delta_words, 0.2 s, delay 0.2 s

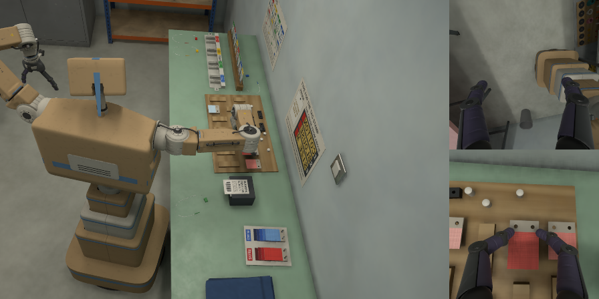R 373 1485 1161, 50 86 6, 12 0 -99, 37, tips 0 -25 146, 0 28 147. L -659 1294 1271, 0 100 0, 99 0 -16, 126, tips 0 75 146, 0 -74 147. Base. Camera 1528, 12 79 60, 99 -15 0

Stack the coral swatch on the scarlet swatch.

R right 35 up 35 near 48 tipaway 0 close 15t500529487i500459480 L right 0 tipaway 0
